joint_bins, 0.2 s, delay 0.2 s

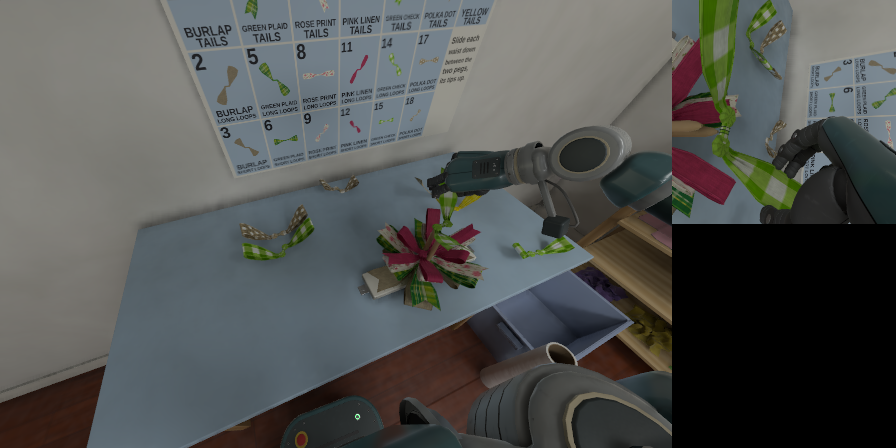R joints 85 108 -77 122 109 -48 -68, 425 -381 1070, 53 -23 -81, 41 91 1, 34, tips 15 19 125, 24 69 125, 6 68 125, -10 43 56, -22 42 51. Torso joints 689. Base. Head -17 49. Camera 126 -29 1408, 63 -19 -75, -30 -96 0

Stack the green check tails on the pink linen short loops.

123 129 119 129 125 140 124 52 128 128 128 128 128 128 128 128 128 128 128 128 128 128 128 128 128 128 128 128 128
